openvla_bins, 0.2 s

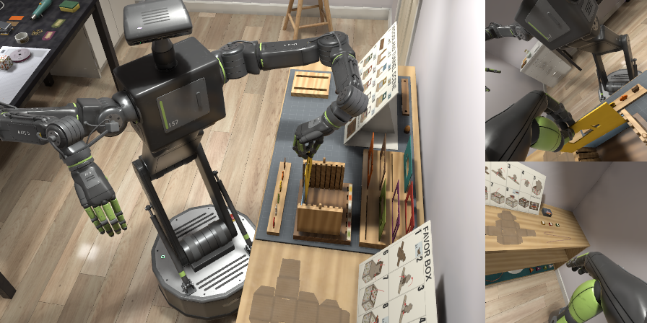R -320 121 1205, 7 67 74, 54 60 -59, 96, tips 15 -12 123, 21 106 124, 4 106 125, -13 107 122, -28 104 102. L 190 -23 1422, 4 77 64, 99 8 -15, 0, tips 14 -40 124, 23 -53 125, 6 -54 125, -10 -41 59, -22 -41 54. Base. Camera 1332, -7 -67 -74

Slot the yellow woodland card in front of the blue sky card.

128 128 128 128 128 128 255 128 128 128 128 128 128 128 128 128 128 128 128 128 128 128 128 129 130 127 126 127 0 128 128 128 128 128 128 128 128 128 128 128 128 128 128 128 128 128 128
